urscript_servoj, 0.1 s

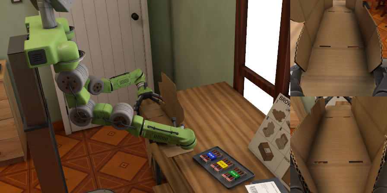R joints 22 6 63 4 106 -130 21, 505 -139 811, -4 91 -40, 100 5 0, 126, tips 19 -82 141, 18 79 143, -18 79 143, -18 -82 142. L joints 20 -8 55 41 109 -132 38, 493 126 813, 4 -88 -47, -100 -5 0, 126, tips 18 94 133, 18 -95 133, -18 -79 143, -18 78 144. Torso joints 649. Base. Camera 40 -1624 1842, 21 86 -46, 96 -28 -8
servoj([0.3758, 0.0968, 1.1002, 0.0679, 1.8559, -2.2748, 0.3596]) # right
rq_move(0) # right
set_thumb([0.019, -0.082, 0.141]) # right
set_index([0.018, 0.079, 0.143]) # right
set_middle([-0.018, 0.079, 0.143]) # right
set_ring([-0.018, -0.082, 0.142]) # right
servoj([0.3573, -0.1342, 0.9551, 0.7112, 1.8951, -2.3065, 0.6611]) # left
rq_move(0) # left
set_thumb([0.018, 0.094, 0.133]) # left
set_index([0.018, -0.095, 0.133]) # left
set_middle([-0.018, -0.079, 0.143]) # left
set_ring([-0.018, 0.078, 0.144]) # left
set_torso([0.649])
set_base([0.000, 0.000, 0.0000])

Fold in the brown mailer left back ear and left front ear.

servoj([0.3743, 0.0959, 1.0990, 0.0690, 1.8535, -2.2730, 0.3582]) # right
set_thumb([0.019, -0.079, 0.142]) # right
set_index([0.018, 0.070, 0.145]) # right
set_middle([-0.018, 0.069, 0.147]) # right
set_ring([-0.018, -0.069, 0.146]) # right
servoj([0.3616, -0.1391, 0.9646, 0.7107, 1.9027, -2.3178, 0.6689]) # left
set_thumb([0.018, 0.088, 0.137]) # left
set_index([0.018, -0.087, 0.138]) # left
set_middle([-0.018, -0.075, 0.145]) # left
set_ring([-0.018, 0.073, 0.146]) # left
set_base([0.000, 0.000, 0.0001])
